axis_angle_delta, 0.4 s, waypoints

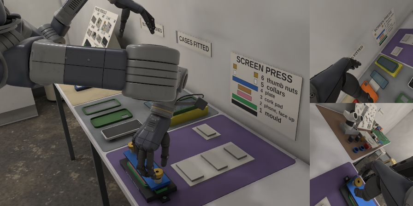R 375 -238 84, 0 0 -100, -90 -44 0, 39, tips 15 20 124, 24 73 126, 7 73 125, -10 40 66, -21 39 59. L 555 251 313, 0 -1 -100, -95 31 0, 96, tips 15 12 123, 21 -106 124, 4 -106 125, -13 -107 122, -28 -104 102. Base. Camera 107 -877 610, 36 82 -44, 89 -44 -9

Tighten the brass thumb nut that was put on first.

right position: 0.0 0.0 -1.0; rotation: -0.03 -0.01 1.00 11.7; gripper: 3.1; thumb: 0.0 0.4 0.0; index: -0.1 -0.2 -0.1; middle: 0.0 -0.3 0.0; ring: 0.0 0.0 -0.1; little: 0.0 0.0 -0.1
left position: 0.0 0.0 0.0; rotation: 0.26 -0.95 -0.14 0.1
